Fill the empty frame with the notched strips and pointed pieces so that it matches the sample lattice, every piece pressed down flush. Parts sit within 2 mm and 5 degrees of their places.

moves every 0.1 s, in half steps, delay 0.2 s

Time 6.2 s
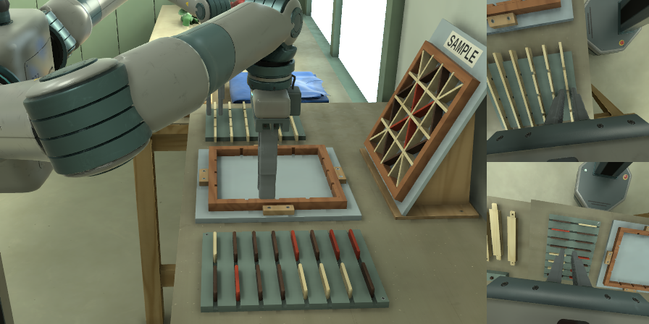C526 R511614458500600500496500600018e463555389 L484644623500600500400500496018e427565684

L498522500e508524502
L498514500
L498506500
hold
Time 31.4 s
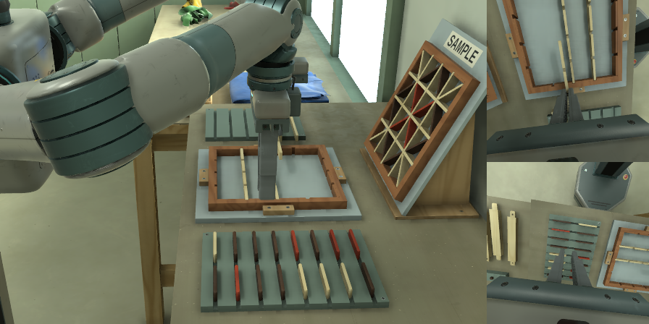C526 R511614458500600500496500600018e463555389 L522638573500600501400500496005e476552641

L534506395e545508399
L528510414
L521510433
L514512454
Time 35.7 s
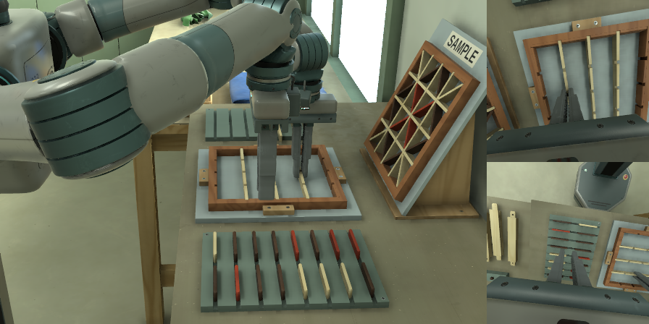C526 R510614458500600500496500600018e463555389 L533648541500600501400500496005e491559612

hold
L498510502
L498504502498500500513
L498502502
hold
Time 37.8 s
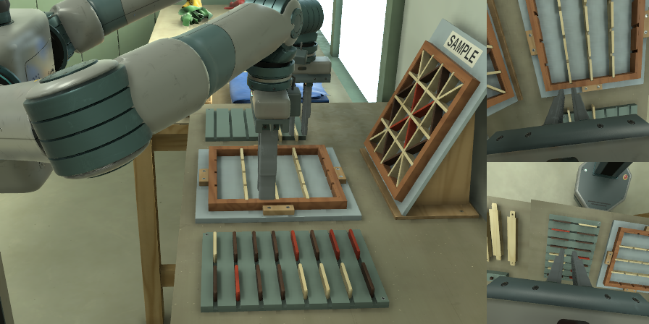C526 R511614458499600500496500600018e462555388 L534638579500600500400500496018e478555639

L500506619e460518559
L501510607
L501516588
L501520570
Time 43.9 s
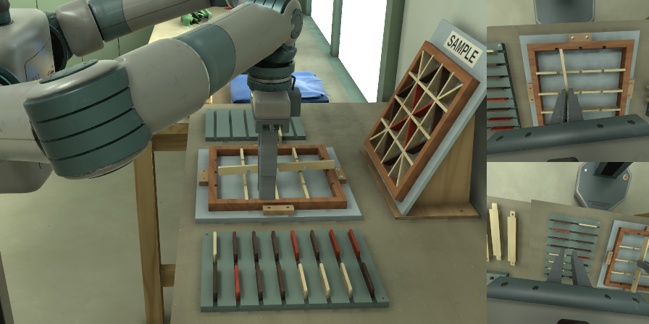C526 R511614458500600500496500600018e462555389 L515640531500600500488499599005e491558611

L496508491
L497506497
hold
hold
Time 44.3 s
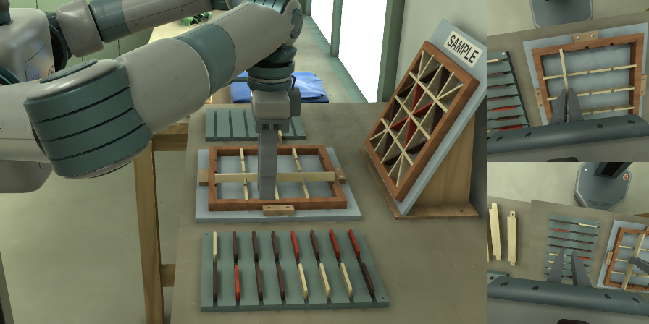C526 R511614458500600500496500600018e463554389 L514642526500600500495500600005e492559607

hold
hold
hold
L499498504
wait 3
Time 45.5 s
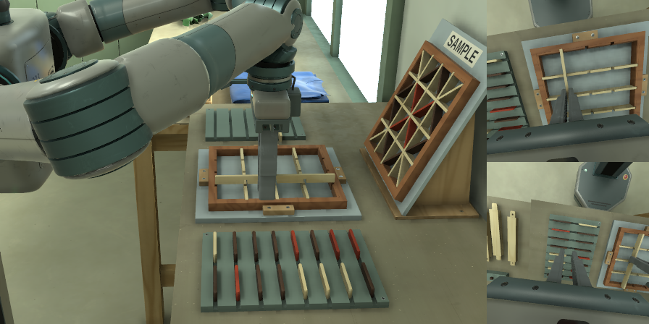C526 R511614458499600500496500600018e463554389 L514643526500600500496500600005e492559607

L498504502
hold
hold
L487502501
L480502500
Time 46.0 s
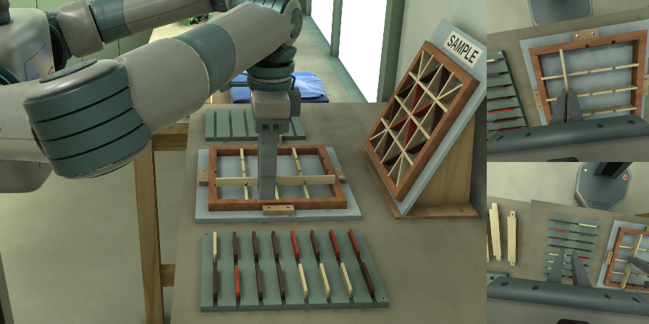C526 R511614458500600500496500600018e463554389 L514644526501600500496500600005e493560607

hold
L485500501502500502500
L492502500501500506500
L496504501500500508500
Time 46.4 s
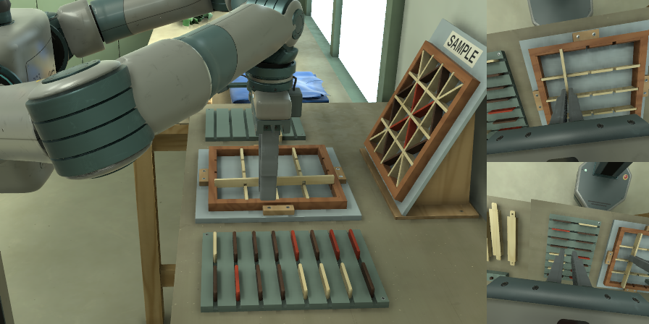C526 R511614458499600500496500600018e463554389 L514644526502600500496500600005e492559607

L498510502
L500516502
L498524502
L498528502
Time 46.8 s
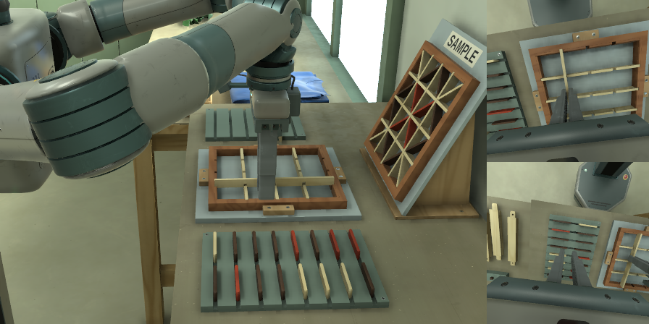C526 R510614458500600500496500600018e462554388 L514645526500600500496500600005e493560607

L498528502
L498526502
L498520502
L498522502
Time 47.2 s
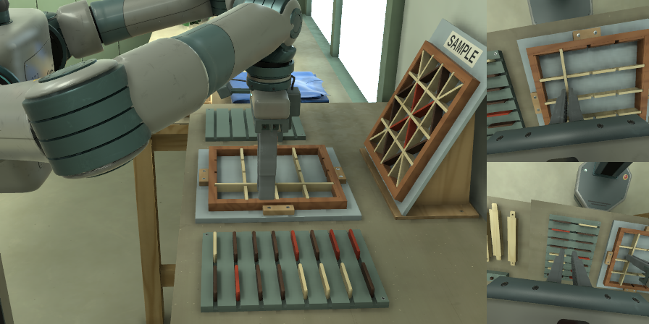C526 R511614458500600500496500600018e463554389 L514648526499600500496500600005e493562607

hold
hold
L498510502
L498502502500500502510
L498500502500500502509
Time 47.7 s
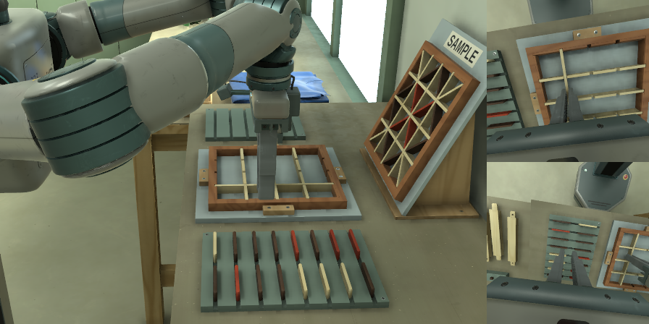C526 R511614458500600500496500600018e463555389 L514648526499600500496500600005e494563606

hold
hold
L496492501
L498482502
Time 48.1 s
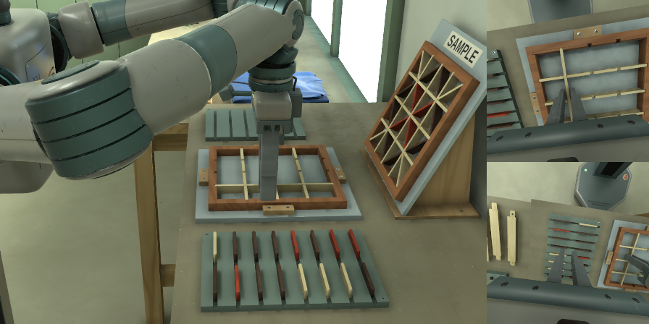C526 R511614458499600500496500600018e463555389 L514649526498600500496500600014e494564606

L498470502
L498464502
L496466501e494478499
L487476501
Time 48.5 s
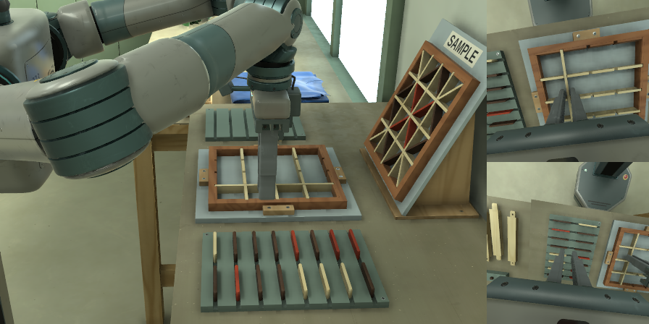C526 R511614458500600500496500600018e463554389 L514645526499600500496500600014e493561607

L475484503
L455490500
L440494501500500498500
L429498498
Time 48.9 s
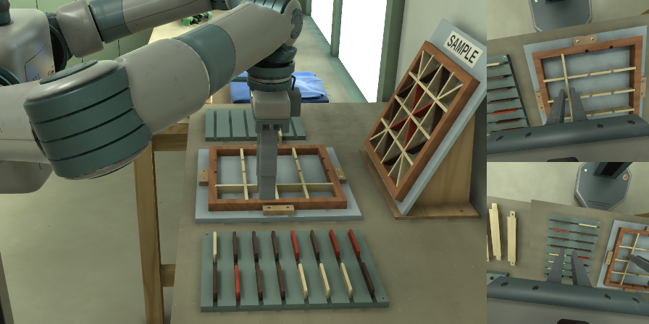C526 R511614458499600500496500600018e462555389 L510641526499600500496500600014e492558607

L426502500
L434504500
L447508500500500500500
L463508500
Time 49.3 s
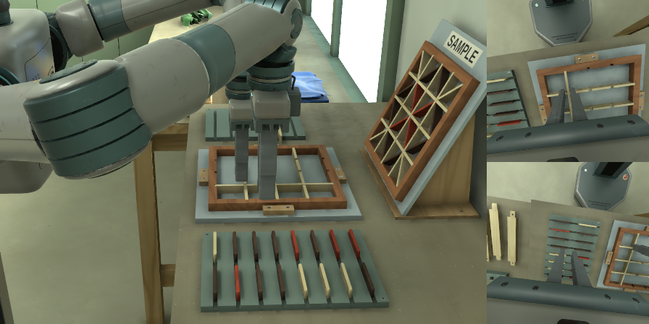C526 R511614458499600500496500600018e462555389 L500641525500600500496500600014e491556608

L475508501
L485506501
L491506502
L496510501e502504498
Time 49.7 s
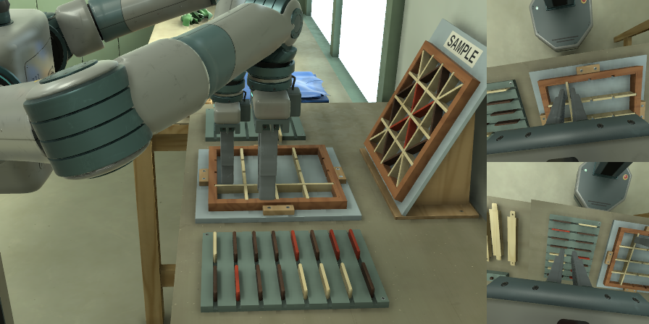C526 R511614458499600500496500600018e463555389 L494643525500600501496499600014e491556608

L498518502e502504498
L498520502e505512497
L498518502e504514499
L500510502
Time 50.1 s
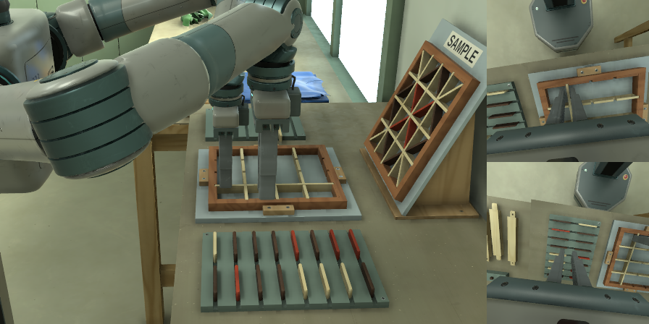C526 R511614458500600500496500600018e463554389 L493646525500600501496499600014e492557607

hold
hold
L498500502498500498486
hold
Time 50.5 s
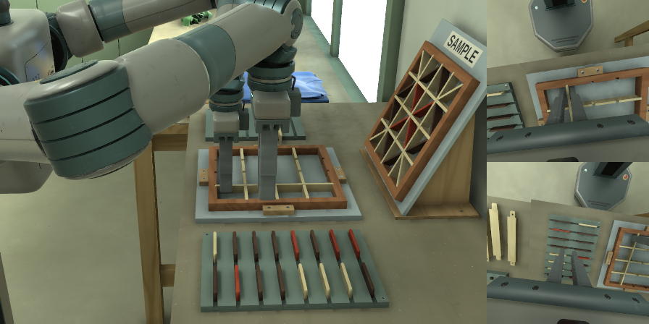C526 R511614458499600500496500600018e463555389 L494647525500600500496499600014e492558607

L498498502500500500500
hold
hold
L500498502
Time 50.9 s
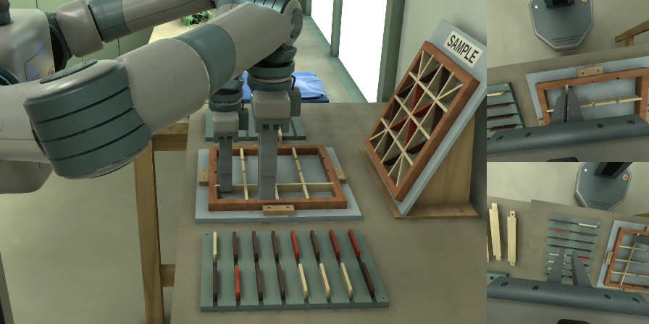C526 R511614458500600500496500600018e463555389 L494647525500600500496500600005e492558607

L502498502
hold
L502500502
L500504502
L500508502
L498510502
hold
L498512502
L498514502
L498516502
L498518502
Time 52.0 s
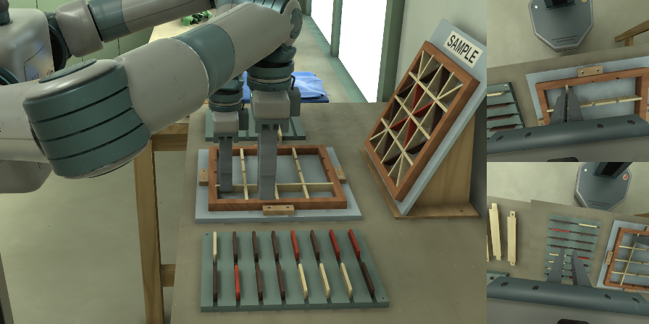C526 R511614458500600500496500600018e463555389 L494647525500600500496500600005e492558607

hold
hold
L498522502
L498524502
L498526502
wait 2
L498526502
hold
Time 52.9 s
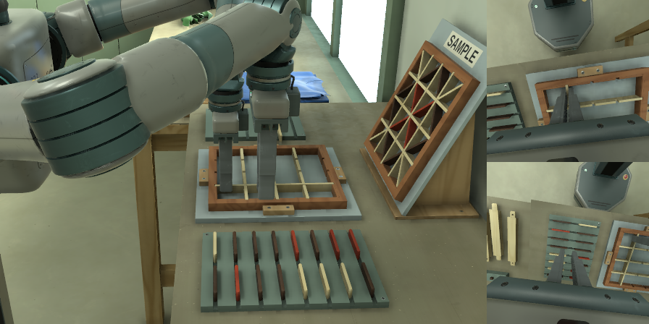C526 R511614458500600500496500600018e463555389 L494648525500600500496500600005e492558607

hold
hold
L498510502
L498500502500500500513
L498498502
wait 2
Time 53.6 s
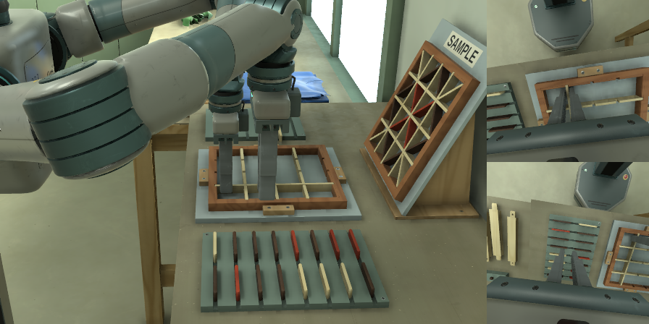C526 R511614458499600500496500600018e463555389 L494648525500600501496499600018e492559607

L495492503
L498478502
L499462504
L502456511500494500500
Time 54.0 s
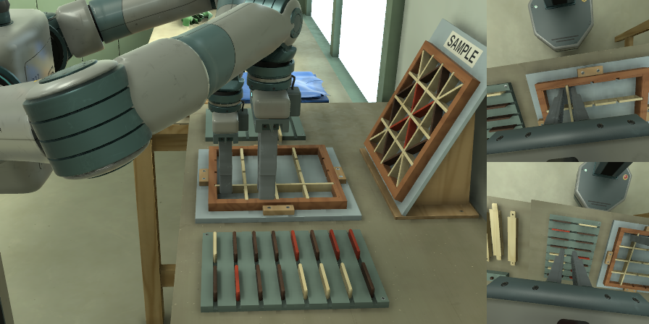C526 R511614458500600500496500600018e462555389 L493647525500600501496499600018e492558607

L507460524500488500500
L513470542500480500500e484482542
L518478557500472500500e481486555
L523486573500464500500e477490567
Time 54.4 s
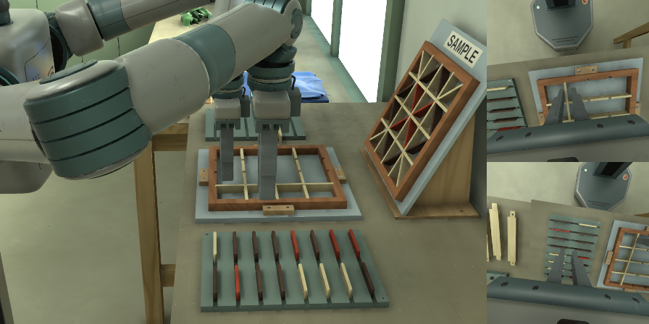C526 R511614458500600500496500600018e463555389 L494641527500600501492499600018e491555609

L527492582500458500500e475496574
L528496586500456500500e473502576
L529498589500456500500e471504575
L529500589500456500500e469506573
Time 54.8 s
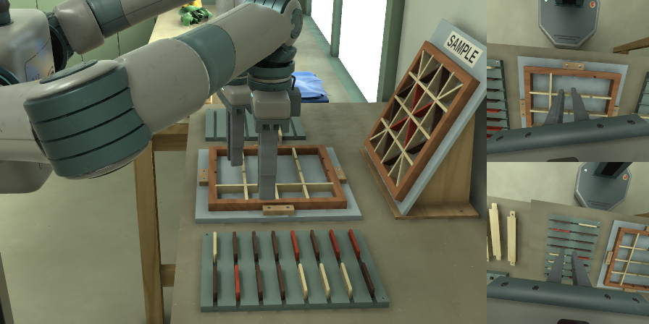C526 R511614458499600500496500600018e463555389 L499638540500600500470500596018e487552620

L529498589500454500500e468504571
L529498589500454500500
L529498589500454500500
L529500589500456500500
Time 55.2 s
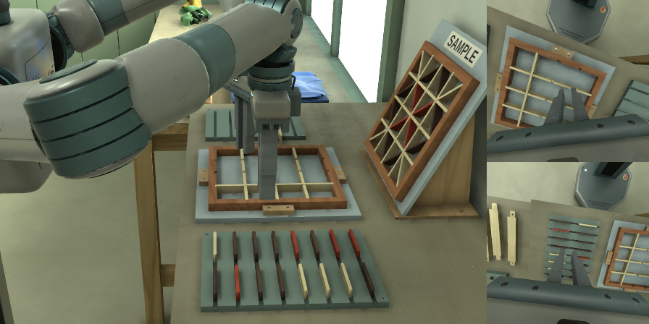C526 R511614458500600500496500600018e462555389 L504638555500600500446500584018e481553633

L529500589502456500500
L529500589502456500500e466506552
L529498589502456498500e464504549
L531498589500454498500e465506547
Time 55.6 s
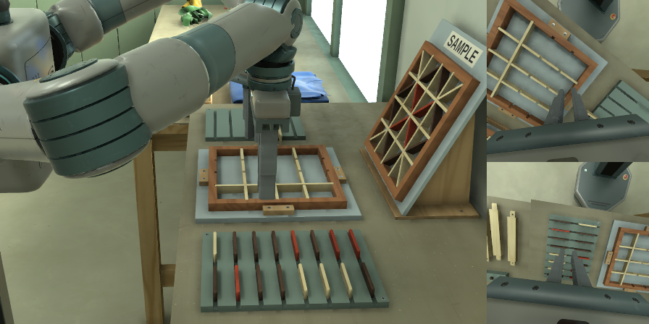C526 R511614458500600500496500600018e462554388 L510639570499600500425500567018e475554645

L531498589500454498500e466508544
L529498589500454500500
L530498587500456500500
L530498587500456500500
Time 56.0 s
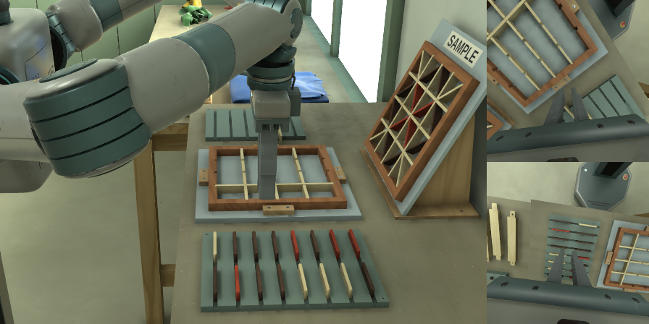C526 R511614458500600500496500600018e462555388 L515639585500600500410500544018e468555653

L530500587502456500500
L527504582502458498500
L525510573502462498500
L521516562500468498500e488510516
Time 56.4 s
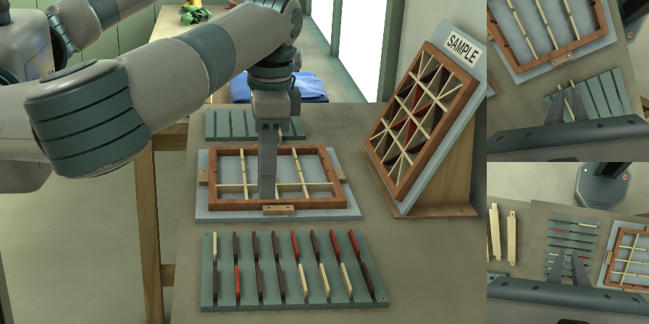C526 R511614458500600500496500600018e462555389 L521639602499600500401500515018e461558661

L516520549500476500500
L511522533500484500500
L506520520500490500500
L502514511
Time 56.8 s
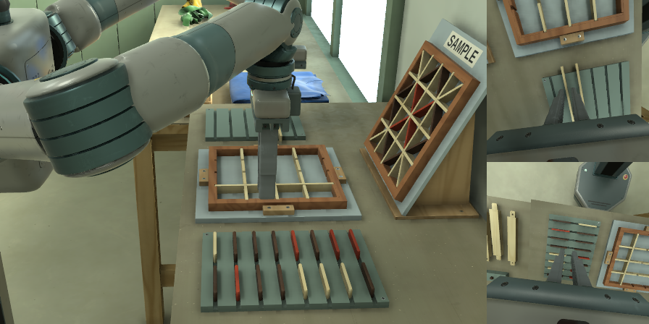C526 R511614458500600500496500600018e463554389 L524642611500600500400499499018e459560664

L501508504
hold
L498500500
hold
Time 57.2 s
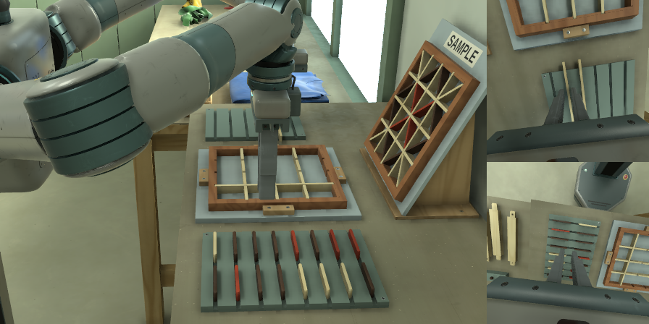C526 R511614458499600500496500600018e463554389 L525644613500600500400500497018e459561665

hold
hold
hold
L498498498
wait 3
L497504514
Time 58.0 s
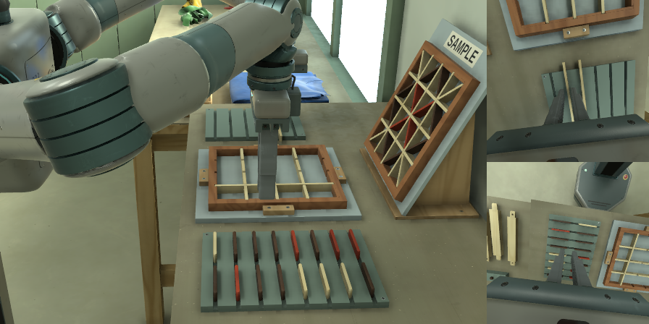C526 R511614458500600500496500600018e463554389 L525644613500600500400500497018e459561665

L496512526502498500500
L494520536
L494522534
L496518526
L498514516500500498500
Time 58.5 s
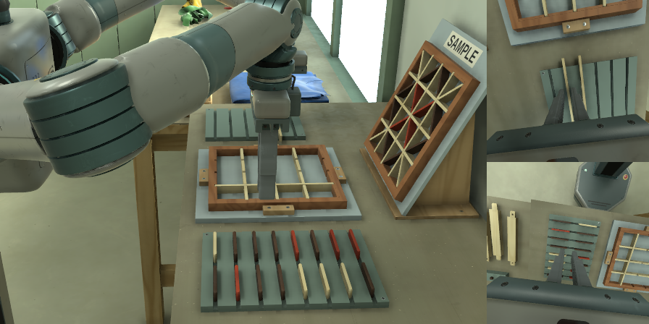C526 R511614458500600500496500600018e463554389 L525646616499600500400499496018e458562666

hold
hold
hold
L498498500500500500482
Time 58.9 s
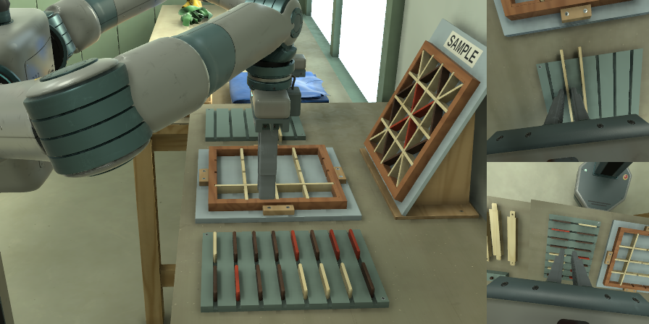C526 R511614458500600500496500600018e463554388 L525649619500600500400500496018e456564668

hold
hold
hold
L498494500
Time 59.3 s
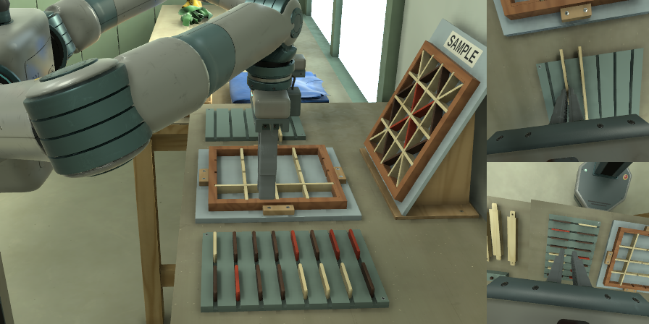C526 R511614458499600500496500600018e463554389 L525649619500600500400500496005e456564668

L498478500
L497458497
L496450491500506500500
L494454480500512500500
L492464463500520500500e512478482
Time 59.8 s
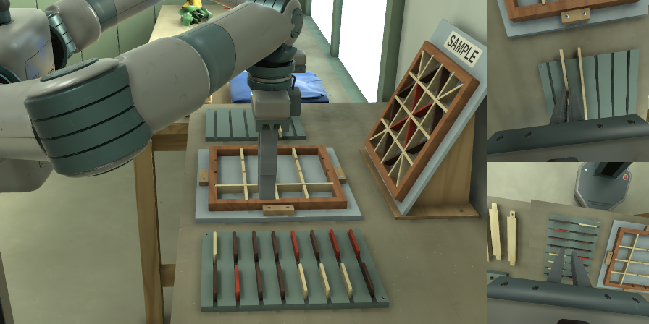C526 R511614458499600500496500600018e463554389 L525645619500600500400500496005e456563668

L491472449500528500500
L490480436500536500500
L488488428500542500500
L487492423500544500500
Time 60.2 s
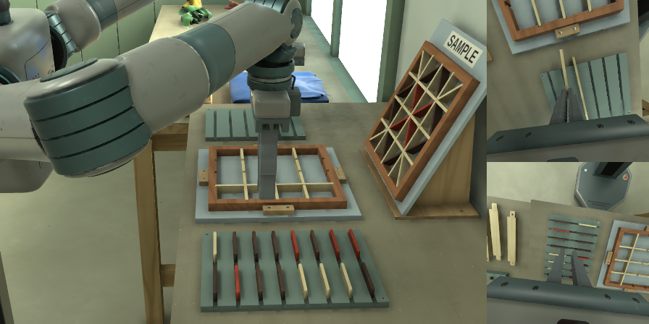C526 R511614458499600500496500600018e463555389 L524640613500600500400500509005e457560666

L487496421500544500500
L487498421498544500500e538492459
L487500421498546502500
L485498421498546502500
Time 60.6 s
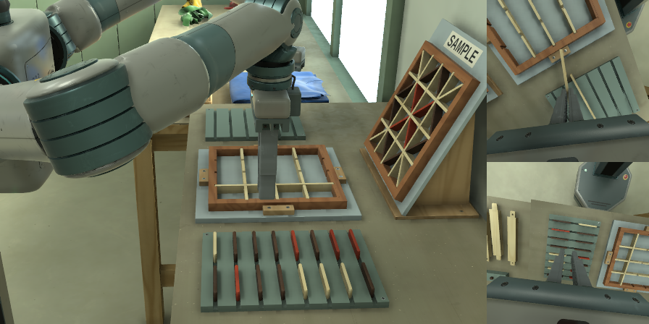C526 R511614458499600500496500600018e463555389 L522638600500600501406500534005e462558661

L485498421500546500500
L485498421500544500500
L485498421500544500500
L485498423498544500500e536496451
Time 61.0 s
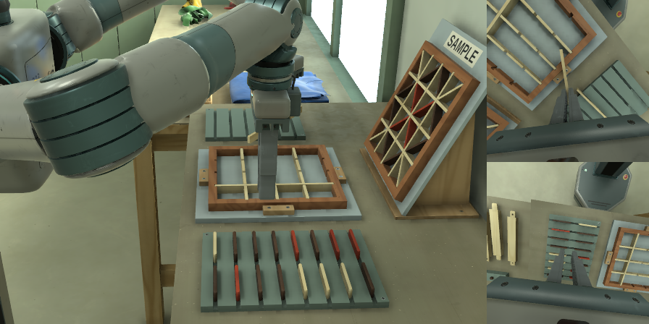C526 R511614458500600500496500600018e463555389 L520638586500600500419500559005e468557654

L487498423498546500500
L487498423498546500500
L487498421500544500500
L487498421500544500500
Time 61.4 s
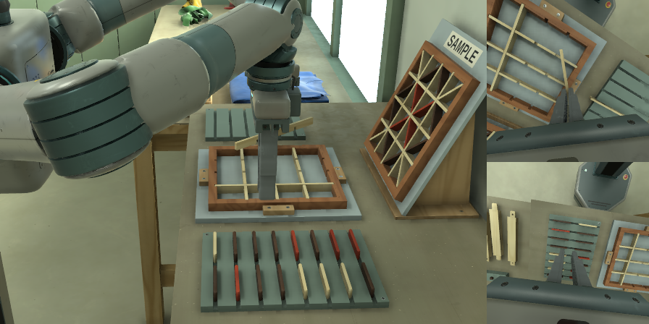C526 R511614458499600500496500600018e463555389 L518638572500600500438500578005e474556646

L487498421500544500500
L485500423498544500500e532500440
L485500423498544500500
L485502429498542500500
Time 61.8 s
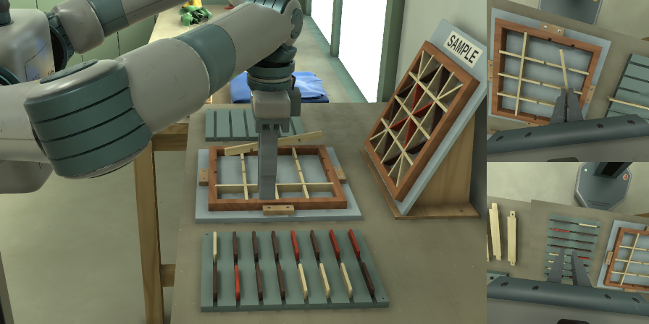C526 R511614458499600500496500600018e462555389 L516639557500600500464500593005e482556633

L488506434498538500500
L491510447500532500500
L493512457500526500500
L494512472500518500500
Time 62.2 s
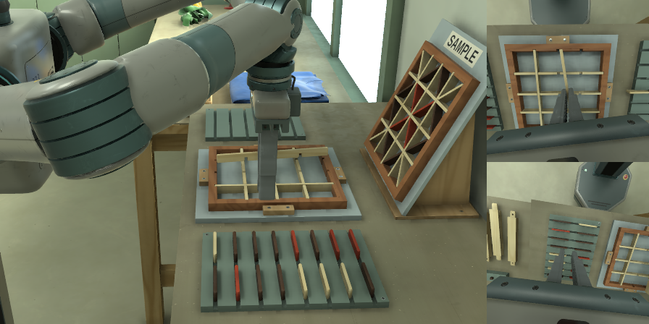C526 R511614458500600500496500600018e462555389 L514639546500600500485500599005e485556626

L494512482498510498500
L495508493
hold
L498500502500502500500
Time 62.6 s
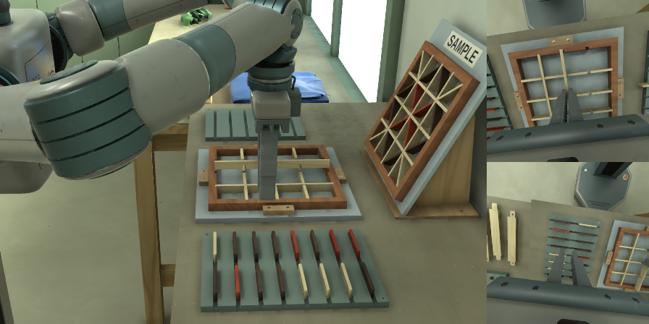C526 R511614458499600500496500600018e462555389 L513642541500600500495500600005e488558621

hold
hold
hold
hold
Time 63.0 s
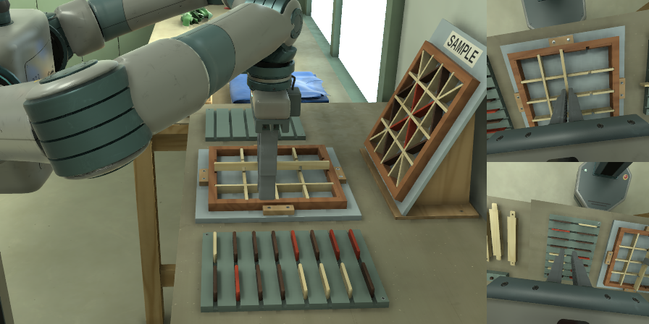C526 R511614458500600500496500600018e462555389 L513642540500600500496500600005e488558621

hold
L499500504
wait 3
L499500504
L501502504500500498500
L501508504
L499510504
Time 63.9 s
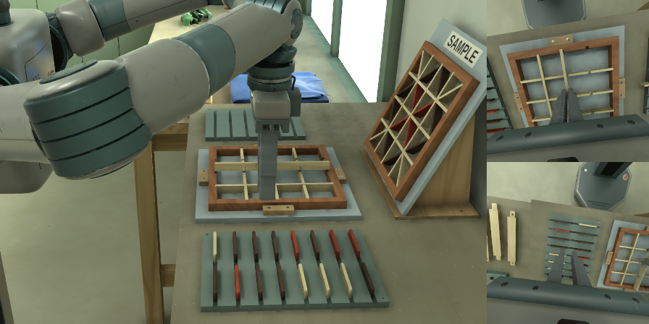C526 R511614458499600500496500600018e462555389 L513642541500600500496500600005e488559621

L498508502
L498504502
hold
hold
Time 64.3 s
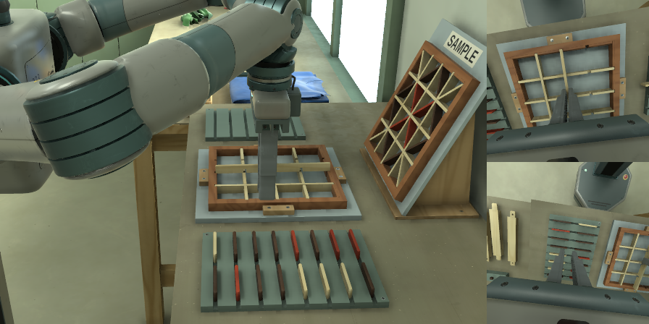C526 R511614458500600500496500600018e462555389 L514644541501600500496500600005e488559621

L487504501
L479502501
L479502501500500502500
L485500501
L492502500501500506500
